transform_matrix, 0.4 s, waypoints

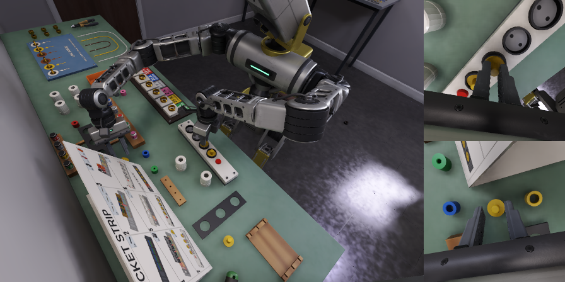R 567 -222 53, 9 36 -93, 97 -23 0, 30. L 324 -45 65, 0 0 -100, -96 -29 0, 12. Base. Camera 720 251 696, -51 -34 -79, -64 76 9
right matrix: 0.215 0.973 0.088 0.567 0.903 -0.233 0.360 -0.222 0.371 0.002 -0.929 0.053; gripper: 0.030
left matrix: 0.286 -0.958 0.000 0.324 -0.958 -0.286 0.001 -0.045 -0.001 0.000 -1.000 0.065; gripper: 0.012
base: 0.000 0.000 0.000

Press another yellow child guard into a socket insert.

left matrix: 0.286 -0.958 0.001 0.324 -0.958 -0.286 0.001 -0.045 -0.001 -0.001 -1.000 0.055; gripper: 0.000
